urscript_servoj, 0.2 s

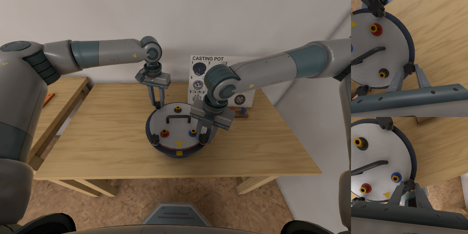R joints 102 32 -100 135 -86 81 127, 413 -107 158, 0 0 -100, -43 -90 0, 38. L joints 95 28 -94 99 -86 88 -125, 606 101 159, -1 0 -100, 28 96 0, 37. Torso joints 645. Base. Camera 134 1 607, 65 2 -76, 2 -100 0
servoj([1.7725, 0.5561, -1.7383, 2.3540, -1.4948, 1.4101, 2.2238]) # right
rq_move(180) # right
servoj([1.6578, 0.4829, -1.6417, 1.7302, -1.4972, 1.5287, -2.1874]) # left
rq_move(181) # left
set_torso([0.645])
set_base([0.000, 0.000, 0.0000])

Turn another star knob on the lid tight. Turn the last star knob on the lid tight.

servoj([1.7742, 0.5552, -1.7367, 2.3522, -1.4906, 1.4101, 2.2312]) # right
rq_move(152) # right
servoj([1.6574, 0.4859, -1.6413, 1.7308, -1.4969, 1.5297, -2.2057]) # left
rq_move(152) # left
set_base([0.000, 0.000, 0.0002])
